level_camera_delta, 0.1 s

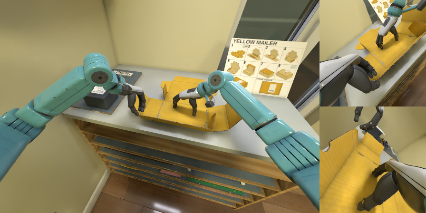R 121 419 431, -1 100 2, -83 -2 55, 88, tips 16 -6 124, 21 98 126, 5 97 126. L -85 351 352, 12 97 -22, -42 -15 -89, 17, tips 15 -32 123, 21 -62 125, 4 -65 125. Base. Head 14 43. Camera 1315, 0 68 73, 100 0 0

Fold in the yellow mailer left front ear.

R502515498498500499498t500505501i500500500m501504501 L500501504500500500506t500504502i500497501m500499501 B500500500
